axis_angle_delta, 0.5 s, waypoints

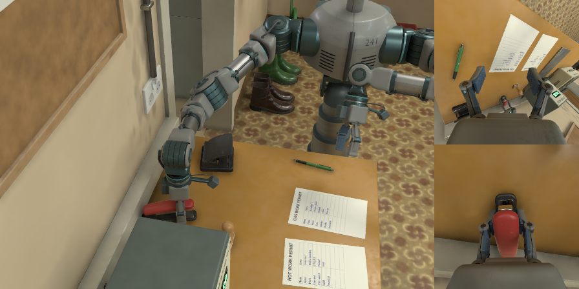R 645 -415 17, 0 1 -100, 97 26 0, 37. L 419 16 133, 52 -6 -85, 82 32 48, 80. Base. Camera 1553 -119 1045, -76 -16 -63, -21 98 0

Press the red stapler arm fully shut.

right position: -3.4 4.3 9.6; rotation: 0.08 0.70 -0.70 16.8; gripper: 2.8
left position: -1.1 -9.1 6.9; rotation: 0.24 -0.61 -0.76 20.0
base: 0.0 0.0 0.0
